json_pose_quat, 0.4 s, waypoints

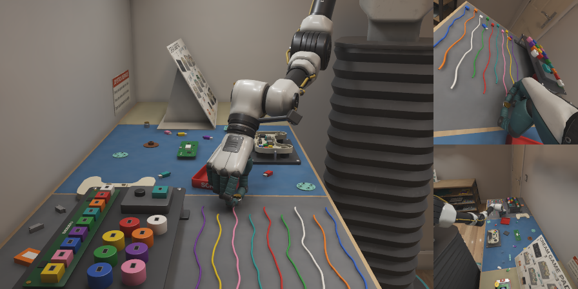R 642 -267 2, 0 0 -100, 100 -8 0, 6, tips 18 32 106, 18 61 108, 6 44 70, -10 40 62, -21 39 56. Base. Camera 1354 -30 372, -89 -35 -31, -36 93 0
{"arm": {"position": [0.642, -0.267, 0.002], "rotation": [0.000, -0.734, -0.679, 0.001], "gripper": 0.006, "thumb": [0.018, 0.032, 0.106], "index": [0.018, 0.061, 0.108], "middle": [0.006, 0.044, 0.070], "ring": [-0.010, 0.040, 0.062], "little": [-0.021, 0.039, 0.056]}, "base": [0.000, 0.000, 0.000]}

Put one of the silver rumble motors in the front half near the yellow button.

{"arm": {"position": [0.642, -0.267, 0.019], "gripper": 0.003, "thumb": [0.018, 0.033, 0.105], "index": [0.019, 0.058, 0.107], "middle": [0.006, 0.044, 0.069], "ring": [-0.010, 0.041, 0.061], "little": [-0.021, 0.040, 0.055]}}
